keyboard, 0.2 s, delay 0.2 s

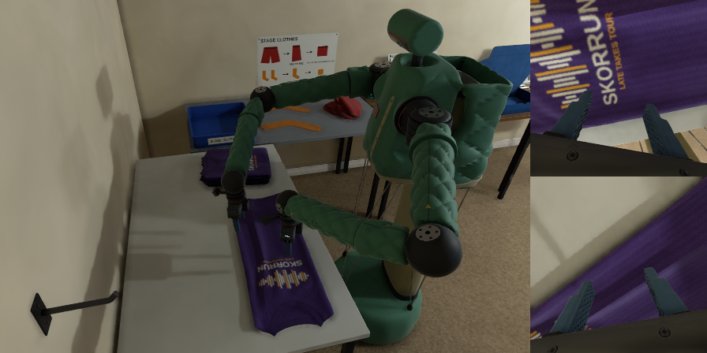R -100 967 1076, 6 100 7, 19 -8 98, 62. L 93 968 955, 6 100 7, 20 -8 98, 63. Base. Camera 1068, 0 57 82, 100 0 0

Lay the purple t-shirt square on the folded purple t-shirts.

R> d6 f11 s17 k1 q5 j1 L> d12 f11 w20 k1 q5
